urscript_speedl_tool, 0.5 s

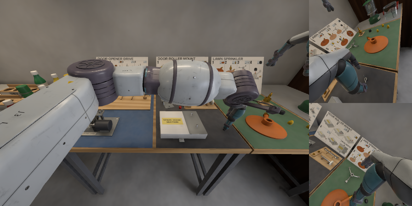R 587 125 466, 0 100 0, -8 0 100, 119, tips 21 -14 152, 30 130 154, 6 130 155. L 370 364 368, 2 100 1, -71 3 -70, 38, tips 21 -18 153, 22 -98 155, 9 -54 93. Base. Head -5 34. Camera 428, 0 57 82, 100 0 0

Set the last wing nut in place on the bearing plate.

speedl(in_tool([0.000, 0.000, 0.000, 0.00, 0.00, 0.00]), a=5) # right
rq_move(0) # right
set_thumb([0.000, 0.000, 0.000]) # right
set_index([0.000, 0.000, 0.000]) # right
set_middle([0.000, 0.000, 0.000]) # right
speedl(in_tool([0.000, 0.000, 0.022, 0.00, 0.00, 0.00]), a=5) # left
rq_move(175) # left
set_thumb([0.000, 0.000, 0.000]) # left
set_index([0.000, 0.000, 0.000]) # left
set_middle([0.000, 0.000, 0.000]) # left
set_base([0.000, 0.000, 0.000])
set_head([0.00, 0.00])
